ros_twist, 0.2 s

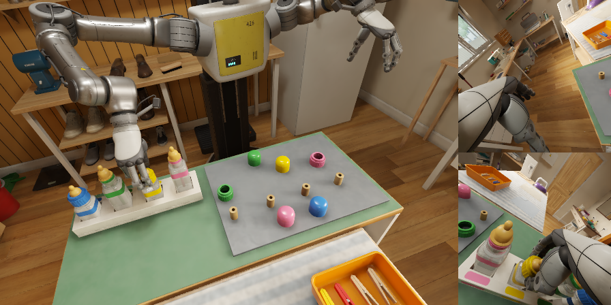R 511 -507 957, 0 0 -100, 96 -27 0, 39, tips 14 23 134, 26 77 135, 7 79 135, -11 44 66. L 530 241 1096, 0 0 -100, -96 -29 0, 104, tips 9 10 133, 25 -112 135, 7 -113 135, -11 -113 131. Base. Camera 1024 -445 1413, -70 26 -66, 42 90 -9

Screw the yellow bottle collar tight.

right_twist: {linear: {x: 0.000, y: 0.000, z: 0.000}, angular: {x: 0.00, y: 0.00, z: 0.00}}
right_gripper: {position: 0.025}
right_thumb: {thumb_x: 0.000, thumb_y: 0.000, thumb_z: 0.000}
right_index: {index_x: 0.000, index_y: 0.000, index_z: 0.000}
right_middle: {middle_x: 0.000, middle_y: 0.000, middle_z: 0.000}
right_ring: {ring_x: 0.000, ring_y: 0.005, ring_z: -0.014}
left_twist: {linear: {x: 0.000, y: 0.000, z: 0.000}, angular: {x: 0.00, y: 0.00, z: 0.00}}
left_gripper: {position: 0.104}
left_thumb: {thumb_x: 0.000, thumb_y: 0.000, thumb_z: 0.000}
left_index: {index_x: 0.000, index_y: 0.000, index_z: 0.000}
left_middle: {middle_x: 0.000, middle_y: 0.000, middle_z: 0.000}
left_ring: {ring_x: 0.000, ring_y: 0.000, ring_z: 0.000}
cmd_vel: {linear: {x: 0.000, y: 0.000}, angular: {z: 0.00}}
